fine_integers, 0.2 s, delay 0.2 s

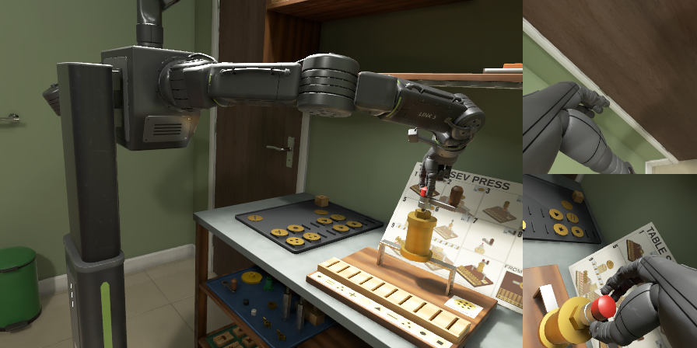R 505 -538 1094, -2 -1 -100, 79 61 -2, 33, tips 13 16 104, 20 61 105, 5 62 105, -8 34 53, -18 33 48. L 293 608 1242, 31 14 -94, -85 -40 -34, 81, tips 13 10 103, 18 -89 104, 3 -90 105, -11 -90 102, -24 -88 86. Base. Camera -287 -917 1304, 60 76 -24, 79 -60 6
50545,-53783,109354,-13797,-28060,236,3268,1256,1635,10439,1988,6141,10549,472,6183,10513,-847,3351,5318,-1809,3290,4803,29349,60752,124158,-23921,15261,-2681,8060,1265,1035,10330,1774,-8905,10425,333,-8955,10524,-1054,-9011,10210,-2366,-8788,8573,0,0,0

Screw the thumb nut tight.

50760,-53519,109529,-9417,-29900,-32,3272,1197,1627,10445,2032,6166,10546,569,6183,10513,-848,3359,5442,-1773,3303,4958,29413,60800,124117,-23931,15263,-2687,8060,1265,1035,10330,1774,-8905,10425,333,-8955,10524,-1054,-9011,10210,-2366,-8789,8573,-4,-17,-2
